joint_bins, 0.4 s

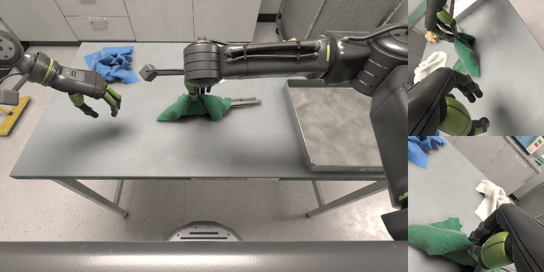R joints 90 16 -95 105 48 -81 88, 490 31 910, 5 1 -100, 99 10 5, 0, tips 14 39 123, 21 49 125, 4 50 124, -12 53 120, -27 48 109. L joints 58 69 -56 104 108 -70 -48, 428 271 908, 0 -1 -100, -25 97 -1, 33, tips 15 -23 124, 24 -71 125, 6 -71 125, -10 -40 66, -22 -40 59. Torso joints 373. Base. Head 0 58. Camera 91 2 1327, 53 0 -85, 0 -100 0

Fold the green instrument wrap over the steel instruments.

128 127 128 127 127 127 129 0 128 128 128 128 128 128 128 128 128 128 128 128 128 128 128 129 129 128 130 126 128 130 87 128 128 128 128 128 128 128 128 128 128 128 128 128 128 128 128 128 128 128 128 128
